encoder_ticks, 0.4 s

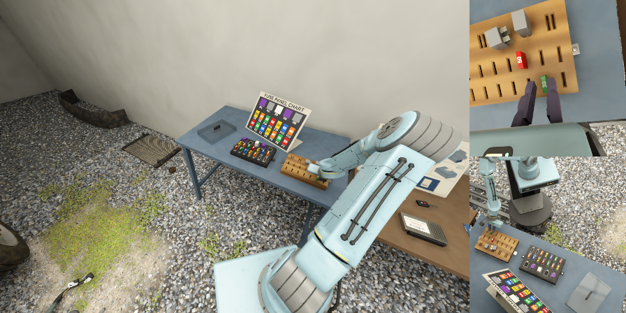R joints 63 42 24 118 -145 19 -55, 458 -387 77, 43 -37 -82, -67 -75 -1, 19. Torso joints 540. Base. Head -11 43. Camera 21 168 713, 72 -15 -68, -20 -98 0
2763,2524,2316,3394,400,2266,1425,19,540,0,0,2048,1917,2536

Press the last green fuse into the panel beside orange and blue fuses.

2767,2543,2326,3397,376,2297,1425,19,540,0,0,2048,1919,2536
